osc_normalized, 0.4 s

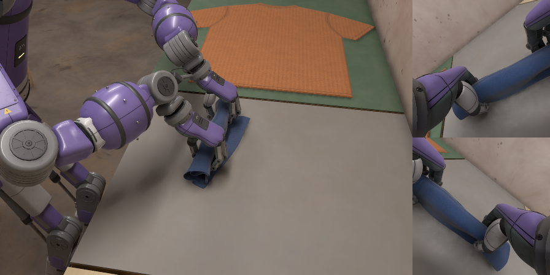R 527 -105 844, 1 0 -100, 100 1 1, 17, tips 15 27 124, 21 59 125, 4 58 125, -13 55 122. L 535 62 840, 1 0 -100, -100 -1 -1, 18, tips 15 -27 124, 21 -60 125, 4 -61 125, -13 -56 122. Base. Camera 652 -844 1508, -13 77 -62, 98 18 1

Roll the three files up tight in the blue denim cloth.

[0.007, -0.001, 0.070, 0.000, 0.000, 0.000, 0.72, 0.000, 0.000, 0.000, 0.000, 0.000, 0.000, 0.000, 0.000, 0.000, 0.000, 0.000, 0.000, -0.003, 0.001, 0.085, 0.000, 0.000, 0.000, 0.91, 0.000, 0.000, 0.000, 0.000, -0.007, 0.007, 0.000, 0.000, 0.000, 0.000, 0.000, 0.000, 0.000, 0.000, 0.000]
